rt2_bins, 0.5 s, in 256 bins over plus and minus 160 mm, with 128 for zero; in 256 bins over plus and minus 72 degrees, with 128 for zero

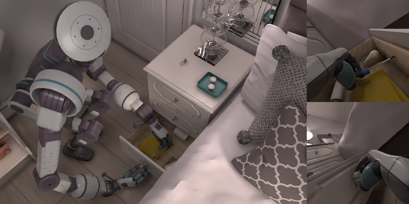R 493 -166 175, 47 88 -1, 79 -41 45, 21, tips 21 38 153, 35 79 154, 9 79 154. L 590 22 192, 23 -12 -97, -88 41 -26, 25, tips 21 -34 153, 33 -78 154, 9 -80 154. Base. Camera 793 -896 2018, -15 55 -82, 97 23 -3

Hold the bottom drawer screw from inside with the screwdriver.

0 127 128 128 110 95 131 242 128 128 128 128 128 128 128 128 128 128 128 128 128 128 128 233 128 128 128 128 128 128 128 128 128 128 128 128
